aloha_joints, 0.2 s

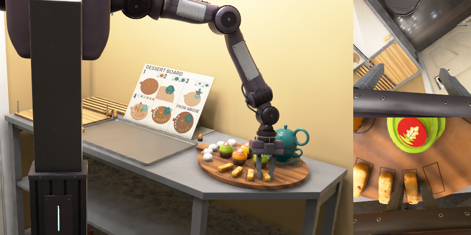R joints 20 83 -119 59 -6 26 -86, -13 -691 38, -24 1 -97, -7 -100 0, 32. L joints 149 19 -138 83 -81 56 134, 513 189 591, 0 0 -100, 0 100 0, 110. Torso joints 908. Base. Camera -1384 -116 665, 94 -17 -29, -16 -99 5
[2.608, 0.325, -2.401, 1.442, -1.416, 0.985, 2.337, 1.00, 0.352, 1.453, -2.072, 1.028, -0.106, 0.455, -1.495, 0.29, 0.908, 0.000, 0.000, 0.000]

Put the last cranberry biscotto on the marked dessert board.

[2.608, 0.326, -2.401, 1.443, -1.416, 0.985, 2.338, 1.00, 0.408, 1.537, -2.054, 1.122, -0.184, 0.427, -1.565, 0.29, 0.908, 0.000, 0.000, 0.000]
